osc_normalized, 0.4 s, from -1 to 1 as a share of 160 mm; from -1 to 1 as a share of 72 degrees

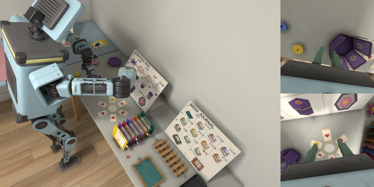R 481 -227 126, 0 0 -100, 10 -100 0, 66. L 355 103 81, 1 -6 -100, 6 -100 6, 26. Base. Camera -120 -1046 1267, 46 49 -74, 82 -56 13

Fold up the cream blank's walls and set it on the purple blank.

[0.019, 0.023, -0.031, -0.001, 0.005, -0.021, -0.20, 0.008, 0.229, 0.444, 0.008, -0.004, -0.146, 0.52, 0.000, 0.000, 0.000]
